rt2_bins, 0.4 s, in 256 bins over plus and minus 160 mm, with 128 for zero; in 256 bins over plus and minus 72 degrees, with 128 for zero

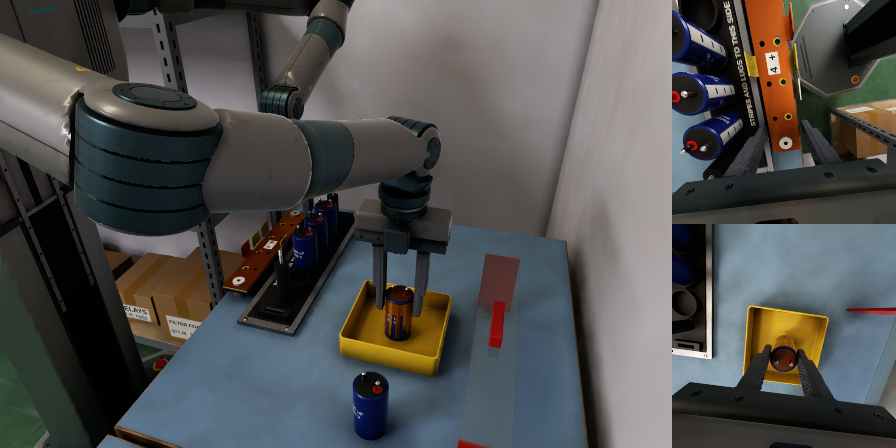R 652 -88 66, 0 0 -100, 99 -12 0, 47. L 384 197 22, 0 0 -100, -99 11 0, 64. Base. Camera 699 -665 557, -21 83 -52, 97 22 -3

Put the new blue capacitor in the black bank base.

0 128 128 129 128 128 128 116 128 128 128 128 128 128 128 128 128 128
